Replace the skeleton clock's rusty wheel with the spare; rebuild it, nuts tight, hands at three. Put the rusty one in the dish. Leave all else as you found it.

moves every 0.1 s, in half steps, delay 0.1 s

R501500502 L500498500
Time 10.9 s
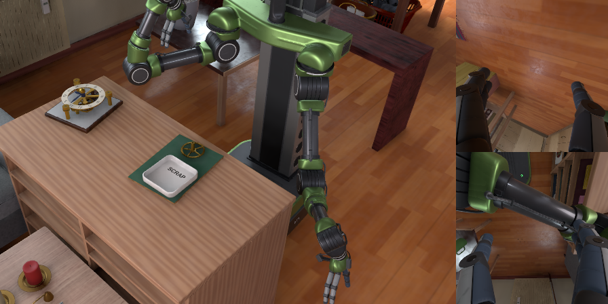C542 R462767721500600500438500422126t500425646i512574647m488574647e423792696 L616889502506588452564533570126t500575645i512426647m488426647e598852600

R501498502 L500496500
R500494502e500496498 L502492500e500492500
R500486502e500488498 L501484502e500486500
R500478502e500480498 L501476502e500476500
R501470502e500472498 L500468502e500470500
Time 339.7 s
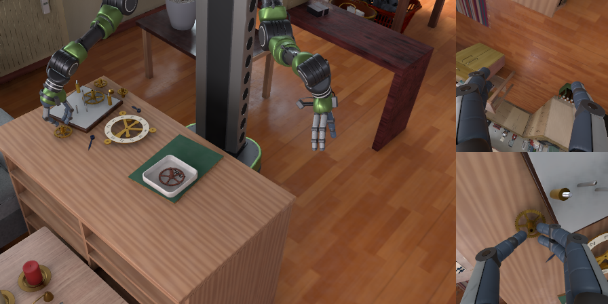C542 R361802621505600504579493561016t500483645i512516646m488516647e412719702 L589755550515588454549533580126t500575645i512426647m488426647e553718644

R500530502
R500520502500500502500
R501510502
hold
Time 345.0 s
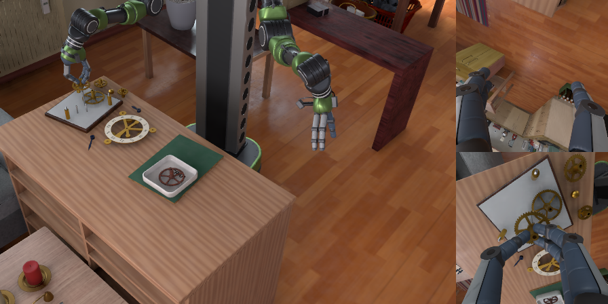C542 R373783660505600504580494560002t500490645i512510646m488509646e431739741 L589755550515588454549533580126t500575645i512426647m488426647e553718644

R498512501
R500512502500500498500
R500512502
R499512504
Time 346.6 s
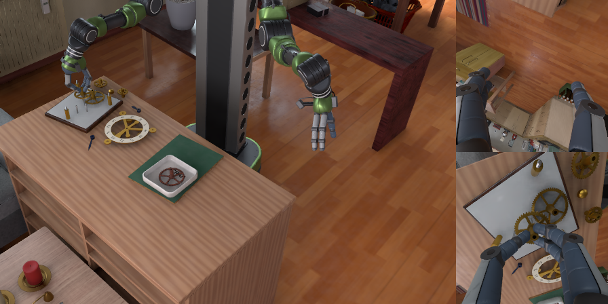C542 R373794660508600504580491560002t500490645i512510646m488509646e431739740 L589755550515588454549533580126t500575645i512426647m488426647e553718644

R500536502
R500536502t500502499i500498500m500497499
R500534502
R500528502t500503499
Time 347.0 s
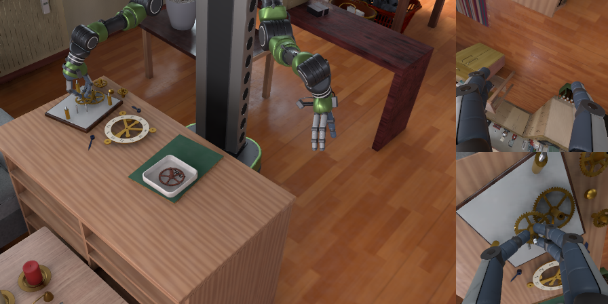C542 R373800660508600504580491560003t500489645i512510646m488509646e431739740 L589755550515588454549533580126t500575645i512426647m488426647e553718644

R500520502t500502499m500497499
R500512502t500501500i500499500m500499500
Rt500499500i500501500m500501500
Rt500498500i500502500m500502500
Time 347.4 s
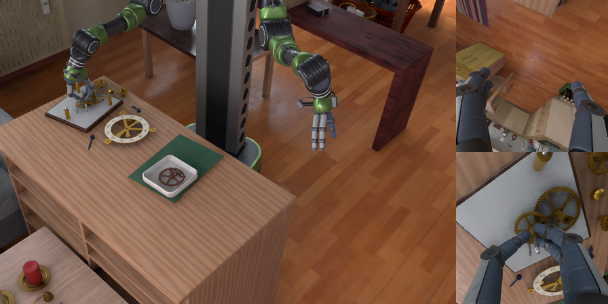C542 R373804660508600504580491560004t500489645i512511647m488509646e431739740 L589755550515588454549533580126t500575645i512426647m488426647e553718644

R499500504t500496500i500504500m500503500
Rt500496500i500505500m500504500
Ri500503500
Rt500498500m500503500
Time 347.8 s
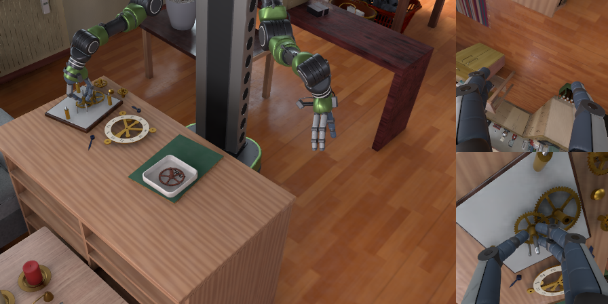C542 R373804660508600504580491560010t500486645i512514647m488512646e431739740 L589755550515588454549533580126t500575645i512426647m488426647e553718644

Rt500498500m500502500
Rm500502500
Ri500501500
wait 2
R500480502
R500458502
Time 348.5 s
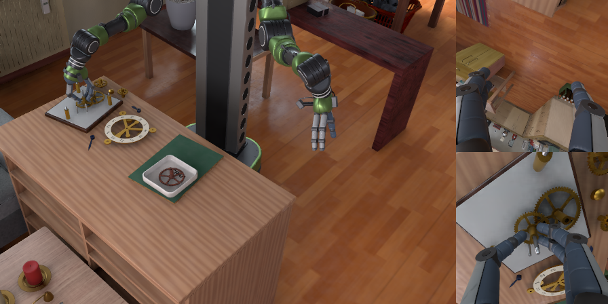C542 R373804660508600504580491560016t500483645i512516647m488516647e431739740 L589755550515588454549533580126t500575645i512426647m488426647e553718644

R501432504500502500500
R503422513500504500500
R508436535500510500500
R514460563500518500500
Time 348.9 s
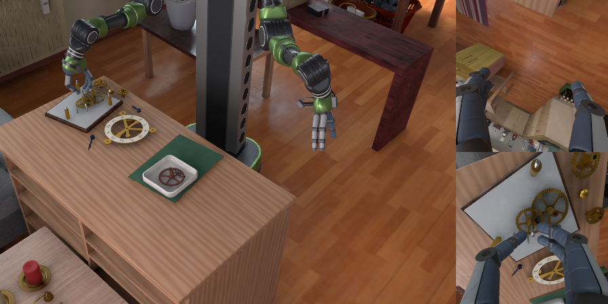C542 R374792661508600504581491559016t500483645i512516647m488516647e432739741 L589755550515588454549533580126t500575645i512426647m488426647e553718644

R520492591500528502500
R526512609501534502500
R528528617501536502500
R528534617501536502500
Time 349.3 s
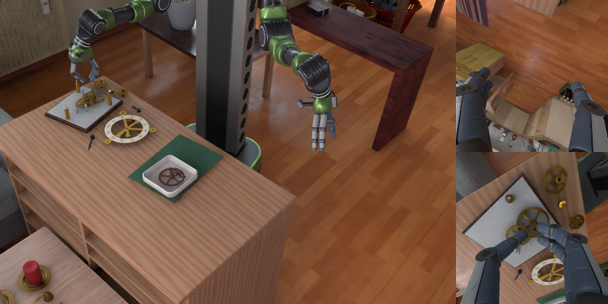C542 R377791677507600502590492544016t500483645i512516647m488516647e439741752 L589755550515588454549533580126t500575645i512426647m488426647e553718644

R528534611501536502500
R524532600501532504500
R518532574501524502500
R511530548501514502500
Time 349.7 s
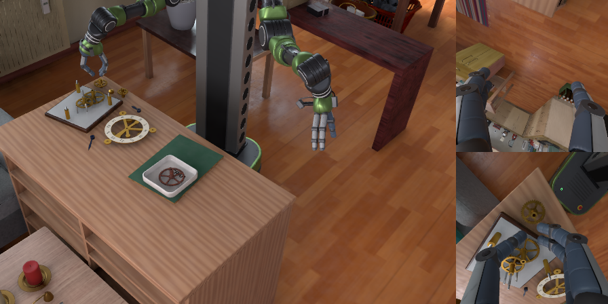C542 R382797696506600501597494524016t500483645i512516647m488516647e450740765 L589755550515588454549533580126t500575645i512426647m488426647e553718643

R505520524
R502510511500502500500
hold
hold
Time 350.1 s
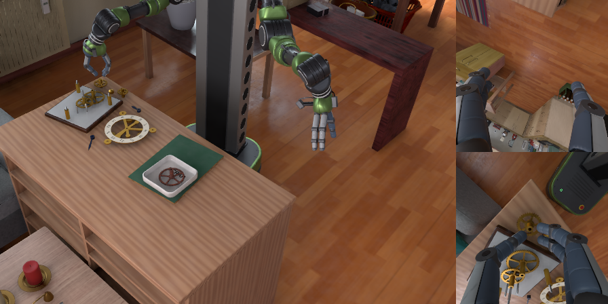C542 R383800700505600501598494519016t500483645i512516647m488516647e453739769 L589755550515588454549533580126t500575645i512426647m488426647e553718643

hold
R496510501
R492522498
R490532498
R494534499
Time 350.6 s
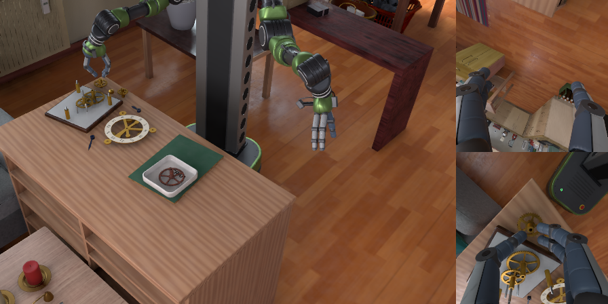C542 R382802700505600501598494519016t500483645i512516647m488516647e453739769 L589755550515588454549533580126t500575645i512426647m488426647e553718643

R496530501
R499522504
R499512504
hold
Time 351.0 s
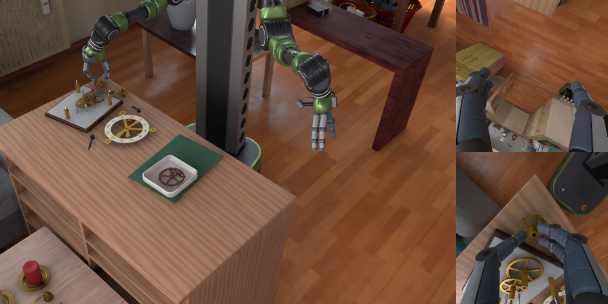C542 R382808700506600501598494519016t500483645i512516647m488516647e452739767 L589755550515588454549533580126t500575645i512426647m488426647e553718643

hold
R500500502t500504500i500496500m500496500
Ri500495500m500495500
Rt500504500i500495500m500495500
Rt500501500i500499500m500499500
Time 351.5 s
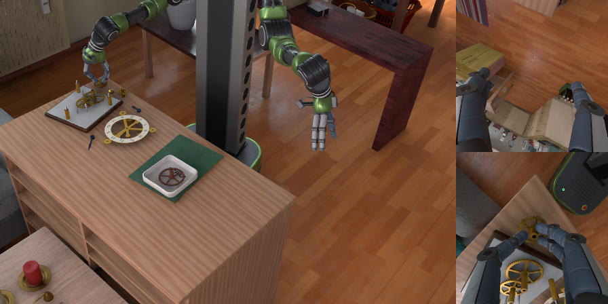C542 R382808700505600501598494519011t500486645i512514647m488513647e452739767 L589755550515588454549533580126t500575645i512426647m488426647e553718643

Rt500504499i500497499m500497499
Rt500501500i500499500m500499500
Rt500504499i500496499m500497499
Rt500505498i500495498m500495498
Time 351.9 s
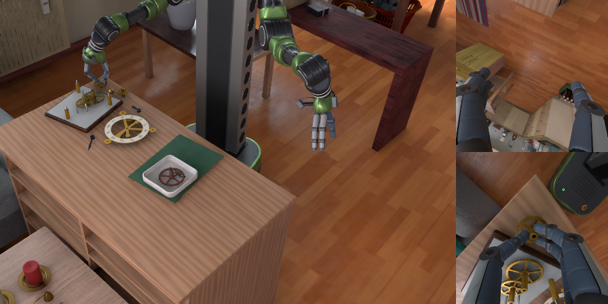C542 R382808700505600501598494519006t500488645i512511646m488511646e452739767 L589755550515588454549533580126t500575645i512426647m488426647e553718643

hold
Rt500505498
Ri500496499
hold
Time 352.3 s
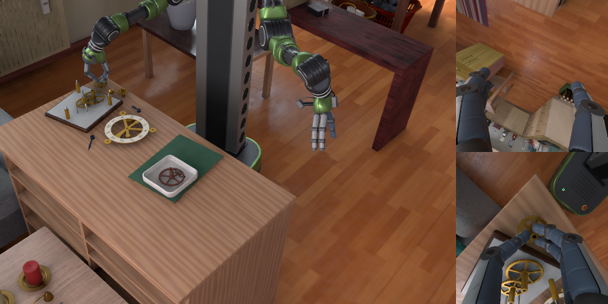C542 R382808700505600501598494519003t500489645i512509646m488510646e452739767 L589755550515588454549533580126t500575645i512426647m488426647e553718643

hold
R500480500
R499460496
R497434479
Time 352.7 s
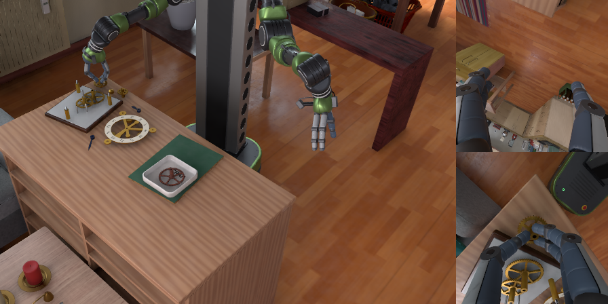C542 R382808700505600501598494519002t500490645i512509646m488510646e452739767 L589755550515588454549533580126t500575645i512426647m488426647e553718643

R495420460
R493416435
R491422416500500498500
R488434401
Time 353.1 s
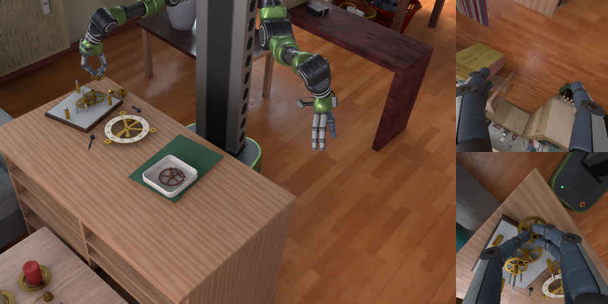C542 R381796695505600501598495519002t500490645i512509646m488510646e448740764 L589755550515588454549533580126t500575645i512426647m488426647e553718643

R488446393
R487458388
R487466386
R487480388
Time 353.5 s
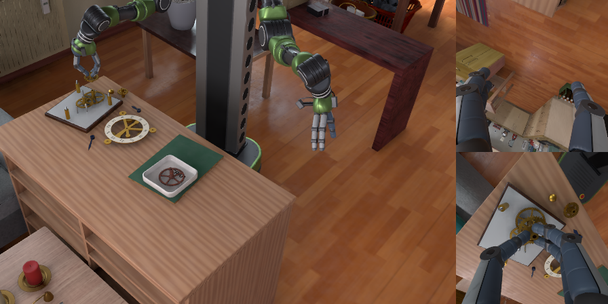C542 R379785677506600501598494519002t500490645i512509646m488510646e438741750 L589755550515588454549533580126t500575645i512426647m488426647e553718643

R489496395
R490520418
R492542445
R496552474
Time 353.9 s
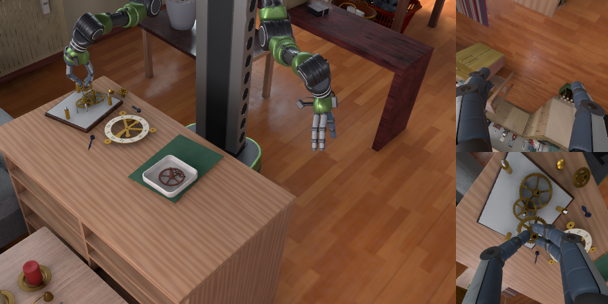C542 R378783656506600502598494519002t500490645i512509646m488510646e430738734 L589755550515588454549533580126t500575645i512426647m488426647e553718644

R498548491
R500530502
hold
hold
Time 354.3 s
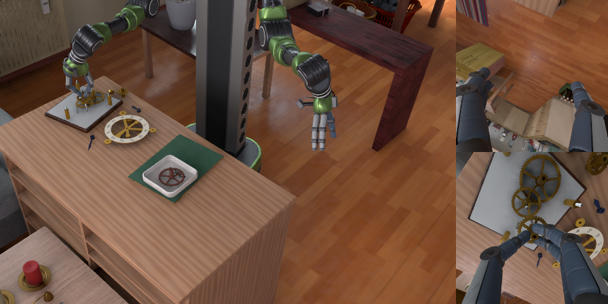C542 R377792651506600502598494519002t500490645i512508646m488510646e429737731 L589755550515588454549533580126t500575645i512426647m488426647e553718644

hold
R500500502
R500504502500500498500
R500508502501500494500
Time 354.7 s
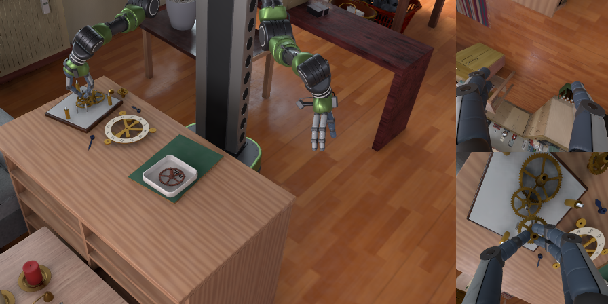C542 R377792651506600501598494519002t500490645i512508646m488510646e429737731 L589755550515588454549533580126t500575645i512426647m488426647e553718644

R498510501
R498510501501500496500
R499510504
R499508504
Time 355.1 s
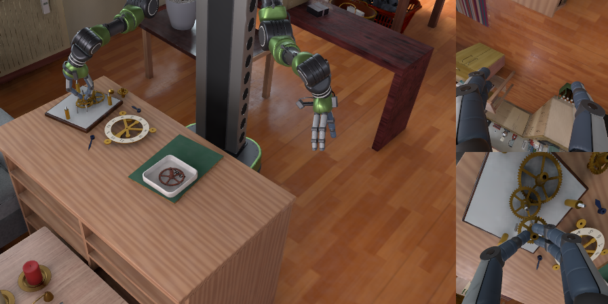C542 R377794651509600502598491519002t500490645i512508646m488510646e428737730 L589755550515588454549533580126t500575645i512426647m488426647e553718644

R499508504
R500508502
R500506502
R500504502
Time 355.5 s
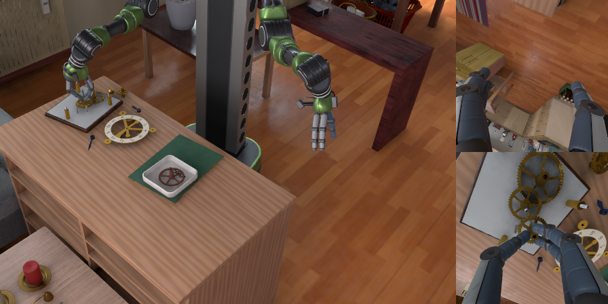C542 R377796651509600502598491519002t500490645i512508646m488510646e428737730 L589755550515588454549533580126t500575645i512426647m488426647e553718644

hold
hold
hold
R500508502
R500520502
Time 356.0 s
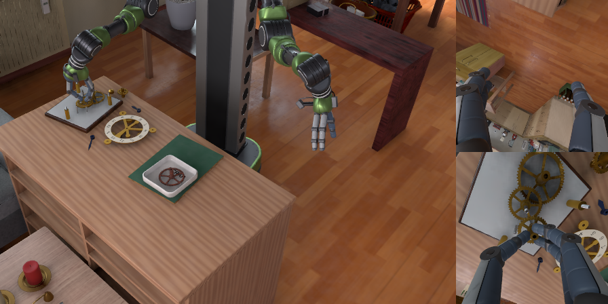C542 R377797651509600502598491519002t500490645i512508646m488510646e428737730 L589755550515588454549533580126t500575645i512426647m488426647e553718644

R500528502
R499530504
R500524502
R499518504i500497499m500496499
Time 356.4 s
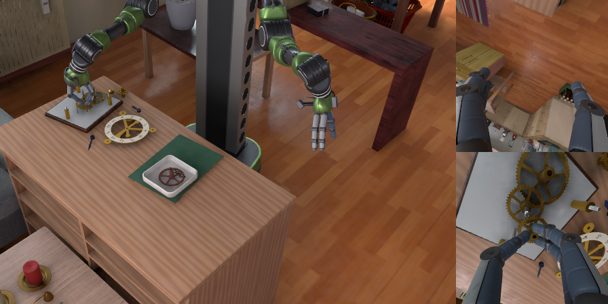C542 R377802651509600502598491519002t500490645i512508646m488510646e428737730 L589755550515588454549533580126t500575645i512426647m488426647e553718644

R500508502t500502499i500500499m500498499
Rt500497500i500504500m500503500
R500500502t500494501i500507501m500506501
Rt500494501i500507501m500506501
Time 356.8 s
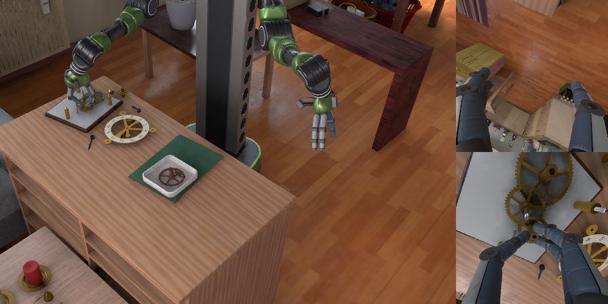C542 R377803651509600502598491519005t500488645i512511646m488511646e428737730 L589755550515588454549533580126t500575645i512426647m488426647e553718644

Ri500506501m500505501
Ri500502500m500502500
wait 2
R499478504
R499456504
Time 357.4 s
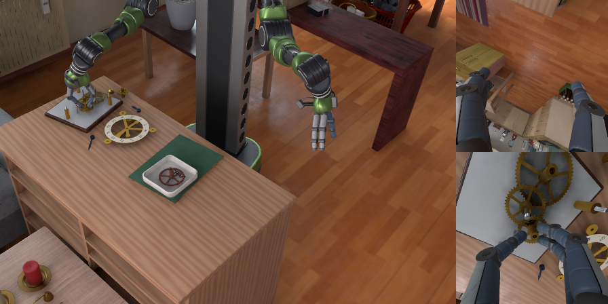C542 R377803651509600502598491519016t500483645i512516647m488516647e428737730 L589755550515588454549533580126t500575645i512426647m488426647e553718644

R503430507
R509424512
R528438531
R549466553
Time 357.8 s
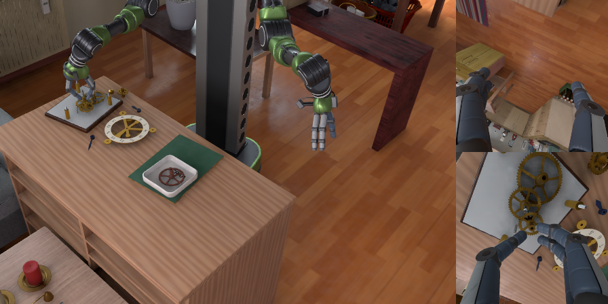C542 R377793651509600502598491519016t500483645i512516647m488516647e429737731 L589755550515588454549533580126t500575645i512426647m488426647e553718644

R569492575500500502500
R582508589
R588518597499500504500
R591522595
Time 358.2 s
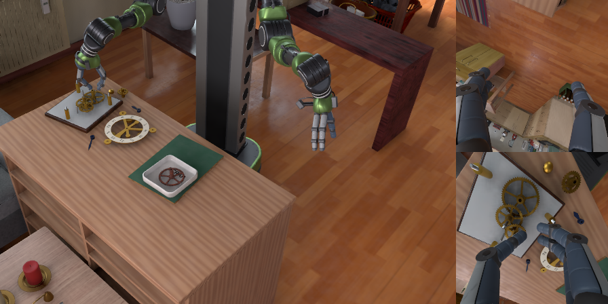C542 R388790663508600502598492519016t500483645i512516647m488516647e436740745 L589755550515588454549533580126t500575645i512426647m488426647e553718644

R584530589500500502500
R576536581
R556540560500500500500
R534536539
